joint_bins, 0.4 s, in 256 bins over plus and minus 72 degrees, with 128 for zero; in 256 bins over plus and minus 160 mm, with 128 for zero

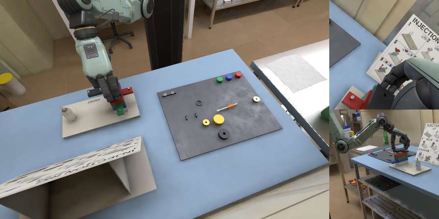R joints 14 12 111 23 -93 -36, 596 -35 141, 2 -3 -100, 88 48 0, 79, tips 19 6 149, 31 104 150, 9 105 150, -14 51 68. Torso joints 751. Base. Camera 936 246 600, -51 -14 -85, -20 98 -4

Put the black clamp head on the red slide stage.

128 127 127 128 130 127 143 128 128 128 128 128 128 128 128 128 128 128 128 128 128 128 128
